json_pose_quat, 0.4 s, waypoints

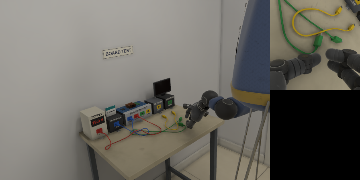R 492 -343 47, 58 -34 -74, 17 -84 52, 9, tips 0 0 170, 15 27 160, -15 36 178. Base. Camera 53 648 585, 60 -74 -29, -79 -60 -10
{"arm": {"position": [0.492, -0.343, 0.047], "rotation": [0.234, 0.919, 0.163, 0.274], "gripper": 0.009, "thumb": [0.000, 0.000, 0.170], "index": [0.015, 0.027, 0.160], "middle": [-0.015, 0.036, 0.178]}, "base": [0.000, 0.000, 0.000]}

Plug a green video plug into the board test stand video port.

{"arm": {"position": [0.527, -0.346, 0.024], "gripper": 0.010, "middle": [-0.015, 0.037, 0.179]}, "base": [0.000, 0.001, 0.000]}
